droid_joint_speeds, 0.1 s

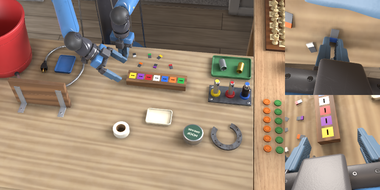R joints -19 16 61 53 -60 -83, 523 97 80, 13 78 -62, 99 -16 0, 94. L joints -21 -5 91 0 -86 6, 378 99 17, 0 0 -100, -27 -96 0, 13. Torso joints 798. Camera 1647 279 1338, -62 -6 -79, -2 100 -5

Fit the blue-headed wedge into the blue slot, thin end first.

[0.00, 0.00, -0.01, 0.00, 0.00, 0.00, 0.00, 0.00, -0.01, 0.03, 0.00, -0.02, 0.00, 0.89, 0.001]
